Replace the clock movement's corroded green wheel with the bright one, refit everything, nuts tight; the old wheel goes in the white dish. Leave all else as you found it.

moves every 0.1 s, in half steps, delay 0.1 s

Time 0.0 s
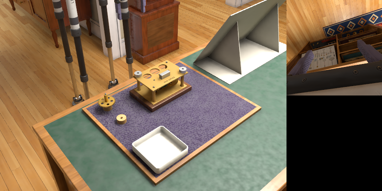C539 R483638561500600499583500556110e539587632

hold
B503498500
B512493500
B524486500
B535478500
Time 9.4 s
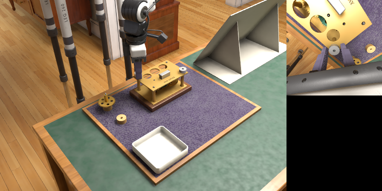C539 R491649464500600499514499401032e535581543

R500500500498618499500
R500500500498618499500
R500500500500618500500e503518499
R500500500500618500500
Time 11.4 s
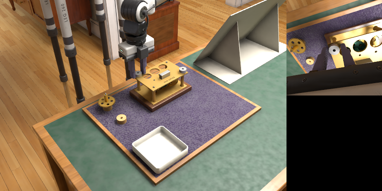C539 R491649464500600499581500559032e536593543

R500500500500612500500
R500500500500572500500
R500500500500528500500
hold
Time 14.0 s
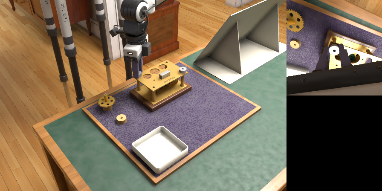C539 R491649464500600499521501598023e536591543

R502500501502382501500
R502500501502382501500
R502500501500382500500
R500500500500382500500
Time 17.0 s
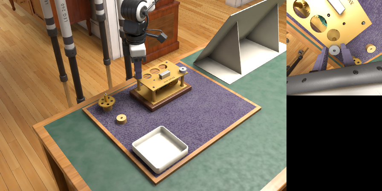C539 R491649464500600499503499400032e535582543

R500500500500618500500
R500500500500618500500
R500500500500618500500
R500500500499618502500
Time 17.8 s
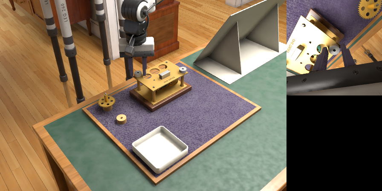C539 R491649464500600499400500508032e536587543

R500500500500618500500e501516498
R500500500500618500500
R500500500500618500500
R501500498500618500500
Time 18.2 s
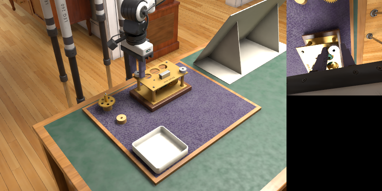C539 R491649464500600499440500580032e536590543

R500502500500618500500
R500500500500618500500
R500500500498618499500
R500500500498618499500
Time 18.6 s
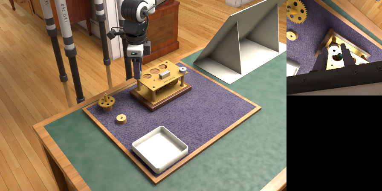C539 R491649464500600500520501598032e536591543

R500500500500618500500
R500500500500618500500
R500500500500618500500
R500500500500618500500
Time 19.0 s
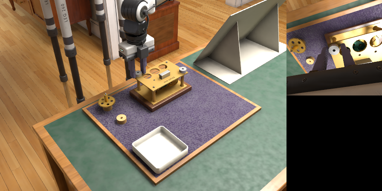C539 R492649464500600499587501550032e536593543

R500500500500612500500
R500500500500572500500
R500500500500528500500
hold
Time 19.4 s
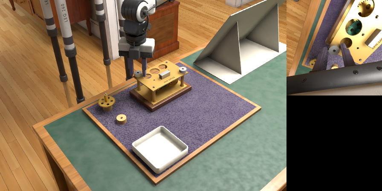C539 R491649464500600499599500483032e536594543

hold
R500500500500500500468
hold
hold
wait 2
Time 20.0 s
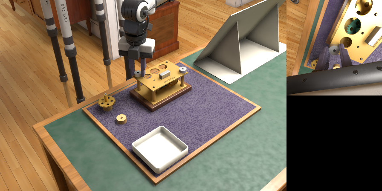C539 R491649464499600500597500478024e536594543

hold
R500500500498492499500
R500500500500452500500e499504497
R500500500500410500500
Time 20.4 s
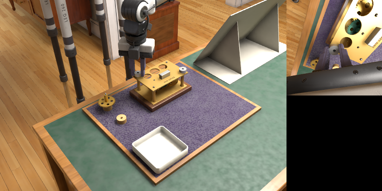C539 R491649464500600499598500480023e537594543

R500500500500388500500
R500500500500382500500
R500500500502380501500
R500500500502382501500e500496500
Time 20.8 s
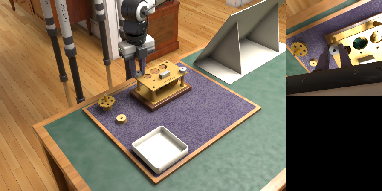C539 R491649464500600499581501558023e537593543

R500500500502382501500
R500500500502382501500
R500500500502382501500
R500500500502382501500e501496503
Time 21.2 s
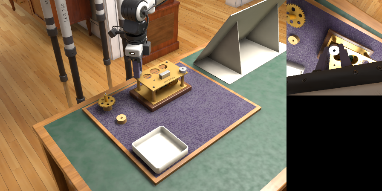C539 R491649464500600499510501599023e536591543

R500500500502382501500
R500500500502382501500
R500500500502382501500
R500500500502382501500
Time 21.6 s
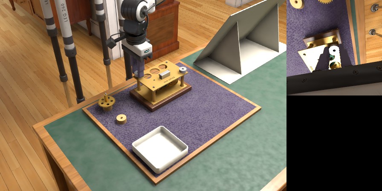C539 R491649464500600499433501574023e536590543

R500500500502380501500e500496500
R500500500502380501500
R500500500502382501500
R500500500500382500500
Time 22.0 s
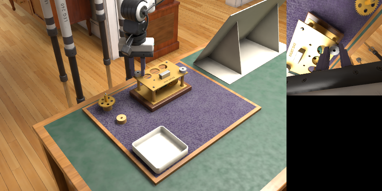C539 R491649464500600499400500498023e536588543

R500500500500382500500
R500500500502382501500
R500500500502382501500
R500500500500382500500
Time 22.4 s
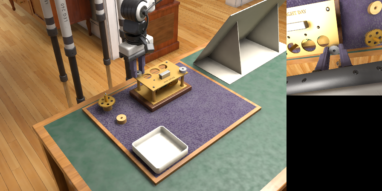C539 R491649464500600499435500424023e536585543

R500500500500382500500e499492502
R500500500500382500500
R500500500500382500500
R500500500500388500500
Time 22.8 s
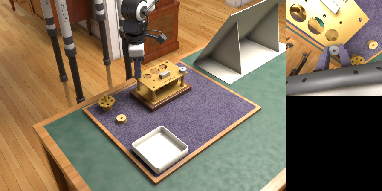C539 R491649464500600499503499400023e535582543

R500500500500428500500
R500500500500472500500
hold
hold
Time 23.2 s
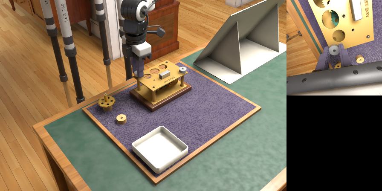C539 R491649464500600499553499415023e535579543

R500500500500500500510
R500500500500500500509
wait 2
R500500500500508500500
R500500500500546500500
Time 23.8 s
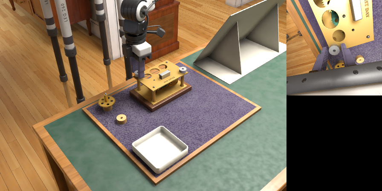C539 R491649464500600499553499415032e535579543

R500500500500590500500
R500500500500614500500
R500500500500618500500
R500500500500618500500
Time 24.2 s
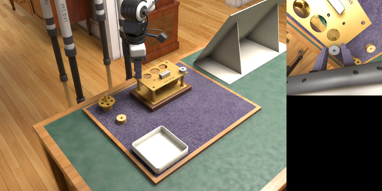C539 R491649464500600499503499400032e535581543

R500500500500618500500
R500500500500618500500
R500500500500618500500e504520501
R500500500499618502500
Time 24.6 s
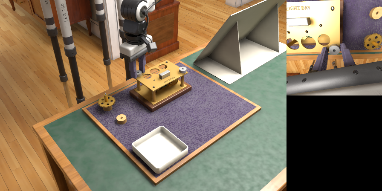C539 R491649464500600499435500424032e536584543

R500500500500618500500
R500500500498618499500
R500500500498618499500
R500500500500618500500
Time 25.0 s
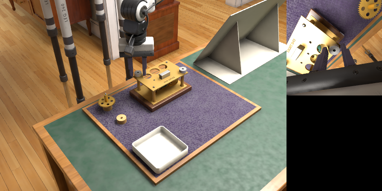C539 R491649464500600499400500508032e536588543

R500500500500618500500
R500500500500618500500
R500500500500618500500
R500500500500618500500
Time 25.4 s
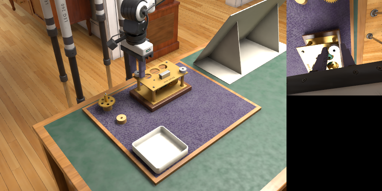C539 R491649464500600499440501580032e536589543

R500502500500618500500
R500500500500618500500
R500500500500618500500
R500500500500618500500e501516498
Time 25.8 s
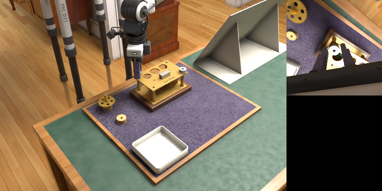C539 R491649464500600499520501598032e536591543

R500500500500618500500
R498500499500618500500
R500500500498618499500
R500500500498620499500
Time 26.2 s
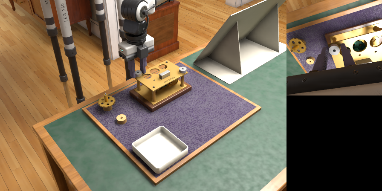C539 R491649464500600500587500550032e536594543

R500500500500612500500
R500500500500572500500
hold
R500500500500504500500
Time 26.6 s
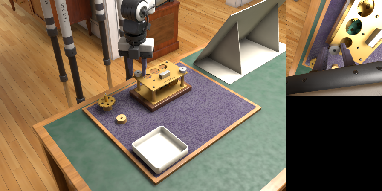C539 R491649464500600499598500480032e536594543

hold
R500500500500500500468
hold
hold
hold
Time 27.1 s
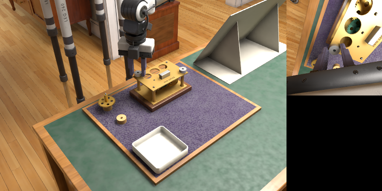C539 R491649464500600499597500478024e537594543

R500500500500492500500
R500500500500452500500
R500500500500410500500
R500500500502386501500
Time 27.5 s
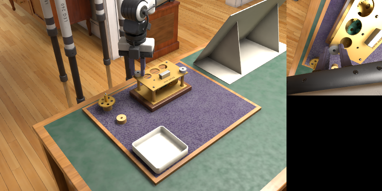C539 R491649464500600499600500491023e537594543

R500500500502382501500e500498500
R500500500500382500500
R500500500500382500500
R500500500502382501500
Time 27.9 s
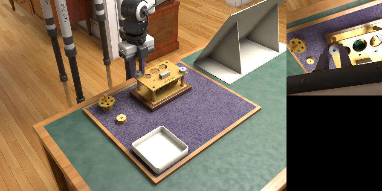C539 R491649464500600499575501567023e536593543

R500500500502382501500
R500500500500382500500e500498500
R500500500500382500500
R500500500500382500500
